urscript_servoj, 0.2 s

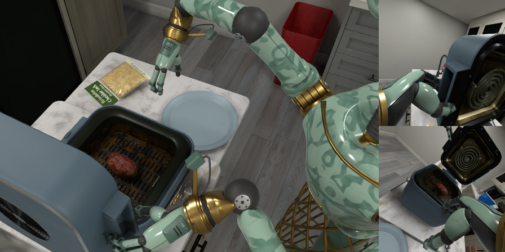R joints 144 15 -63 84 63 -82 -116, 364 -392 260, 0 0 -100, 83 56 0, 68, tips 13 -1 105, 18 79 105, 3 80 105. L joints 83 11 131 91 20 88 -66, 560 13 370, 62 -61 -50, -73 -68 -7, 39, tips 15 -15 104, 17 -67 106, 3 -66 106. Torso joints 784. Camera 546 300 975, -20 -59 -78, -94 33 0
servoj([2.5176, 0.2639, -1.1083, 1.4575, 1.1062, -1.4382, -2.0210]) # right
rq_move(40) # right
set_thumb([0.013, -0.001, 0.105]) # right
set_index([0.018, 0.079, 0.105]) # right
set_middle([0.003, 0.080, 0.105]) # right
servoj([1.4422, 0.1911, 2.2845, 1.5942, 0.3448, 1.5410, -1.1517]) # left
rq_move(132) # left
set_thumb([0.015, -0.015, 0.104]) # left
set_index([0.017, -0.067, 0.106]) # left
set_middle([0.003, -0.066, 0.106]) # left
set_torso([0.784])

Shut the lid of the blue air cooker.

servoj([2.5297, 0.2710, -1.1189, 1.4716, 1.1008, -1.4399, -2.0385]) # right
rq_move(39) # right
set_index([0.018, 0.080, 0.105]) # right
servoj([1.4718, 0.1953, 2.1564, 1.7141, 0.2753, 1.5975, -1.0730]) # left
rq_move(178) # left
set_thumb([0.013, -0.039, 0.097]) # left
set_index([0.017, -0.044, 0.100]) # left
set_middle([0.004, -0.052, 0.102]) # left
set_torso([0.785])
